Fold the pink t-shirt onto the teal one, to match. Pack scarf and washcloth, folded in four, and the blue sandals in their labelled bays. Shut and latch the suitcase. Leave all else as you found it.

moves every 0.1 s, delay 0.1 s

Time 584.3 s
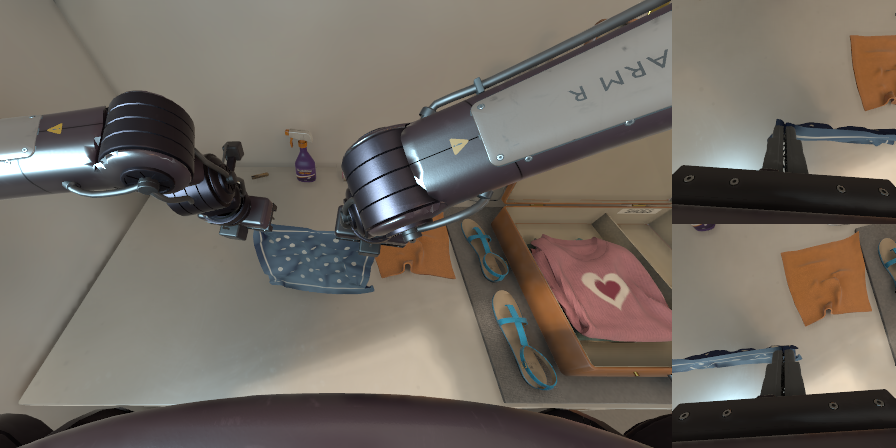C551 R513601323506591540599500484002e568494287 L458601331507591540599499485002e385528283 E500552

R501518497499499500500 L500518497499500500500
R501521497 L500520497
R501520499499500500500 L501519499499500500500
R501517501 L502518501
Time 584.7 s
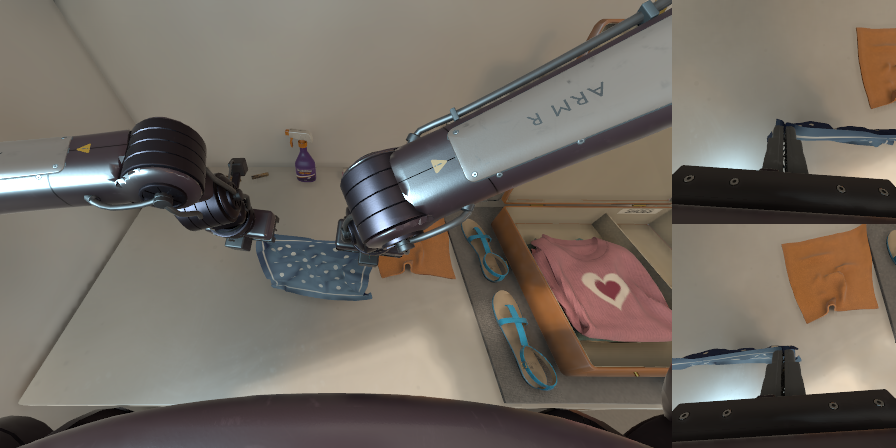C551 R513610323506592539599500485002e566498292 L458610331507592539599499485002e385532285 E500552

R502516505499500501500 L502516506499500501500
R503515508499500501500 L502514509
R503514510 L503514510499500500500e507504508
R502513511499500500500 L503513510499500500500e506502507
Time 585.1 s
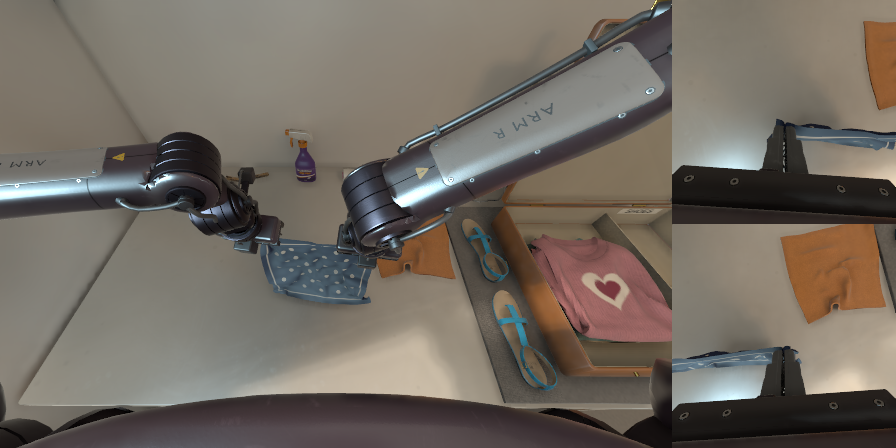C551 R514617326506592538599500485002e565503296 L459617335506593537599500485002e387535288 E500552

R502512511 L502512511
R502512511 L503512511499500500500
R503512512499500500500e508519511 L503511512
R503511512e513526513 L503511513
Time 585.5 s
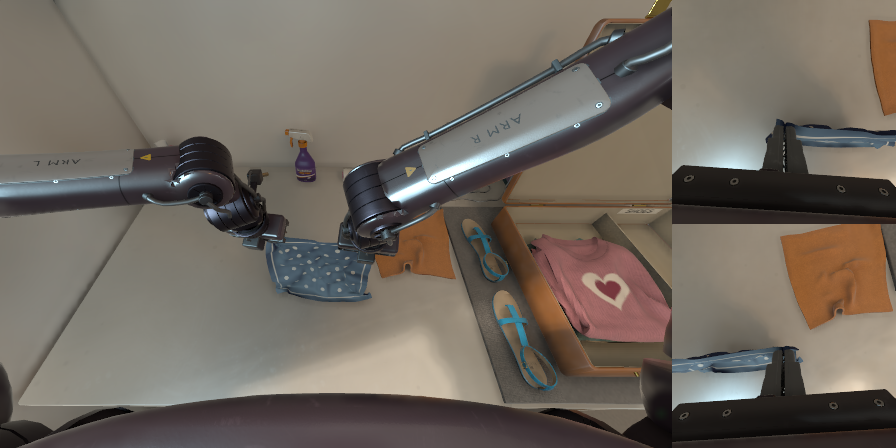C551 R514622332506593536599500485002e566508299 L460623340506593536599499485002e390536291 E500552

R504511513499500501500e512523510 L503511513499500500500
R504511513e507517507 L503511513
R503511513e505518507 L503511512
R502511512e505522508 L502510512500499500500
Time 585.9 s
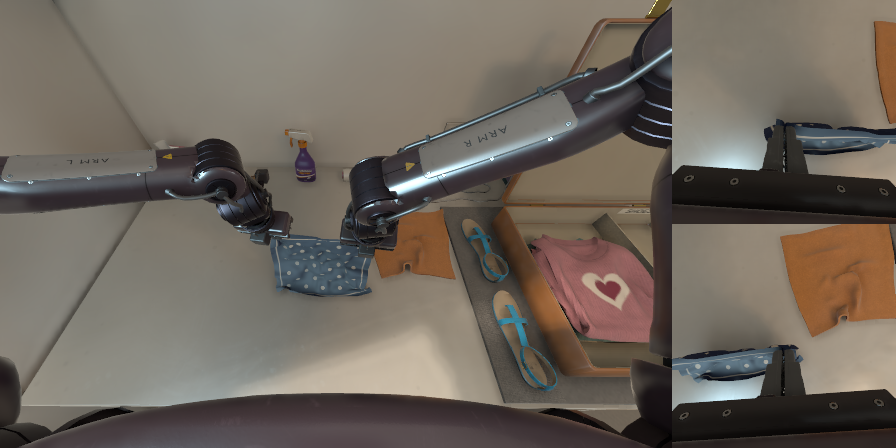C551 R515628338505594535599500485002e569517303 L461628346506594535599499485002e393539294 E500552

R502511513 L502510513
R503511513 L503511513501500500500
R503511513501499500500e501516505 L503511513
R502511512502499500500e502521506 L503511513502500500500
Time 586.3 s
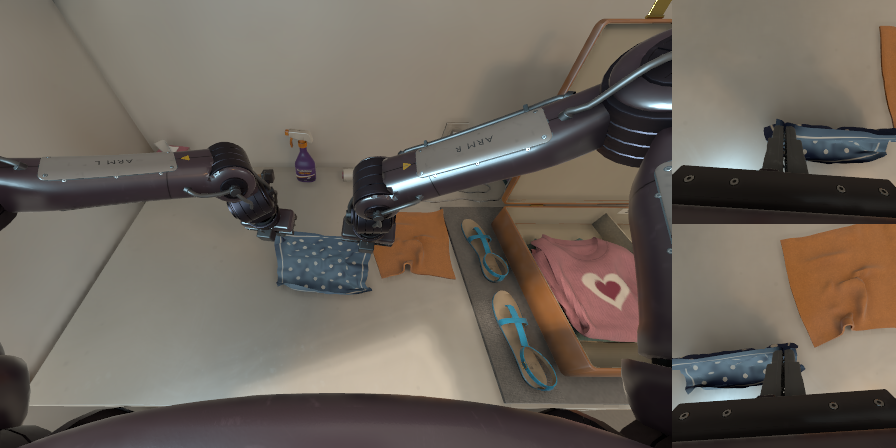C551 R516633344505593535599500485002e571524305 L462633352506594535599499485002e396541297 E500552

R503511512502500500500e501518505 L502511513502500500500
R503511513502500500500 L502511512502500500500
R502512513502500500500 L502511512502500500500
R502511512502500500500 L502511513503499499500
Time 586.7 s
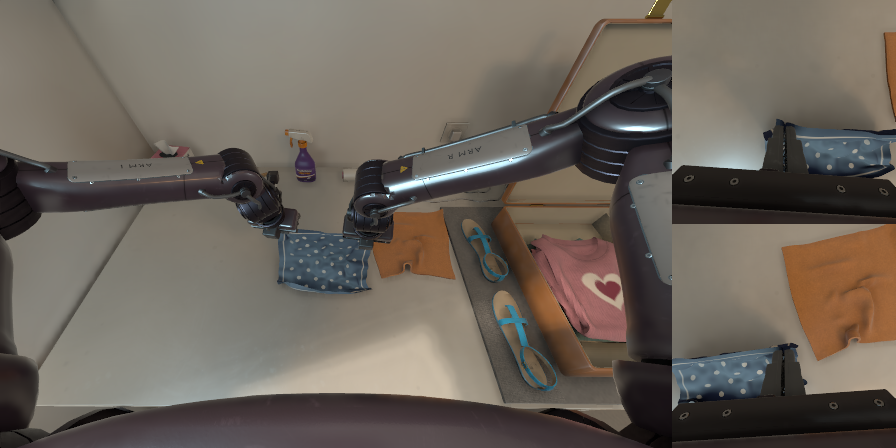C551 R517639350506592538599500485002e571530306 L463639358506593537599500485002e399544299 E500552

R502510512502500500500 L503510512
R502509511502500500500e498513503 L502509510502500500500
R502507507502500500500e502514502 L502507508
R502504505e501512502 L502505505501500500500
